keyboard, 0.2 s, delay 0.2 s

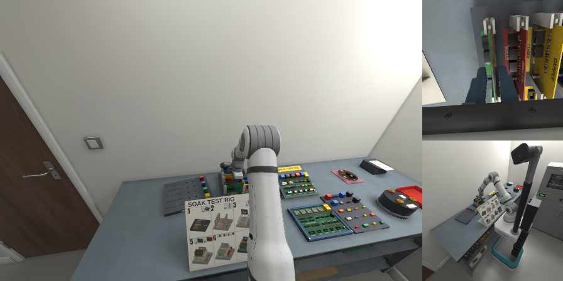R 151 670 636, 0 100 0, -6 -1 100, 16. Base. Camera 791, 0 49 87, 100 0 0

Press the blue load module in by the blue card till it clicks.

> a26 r12 w10 q2
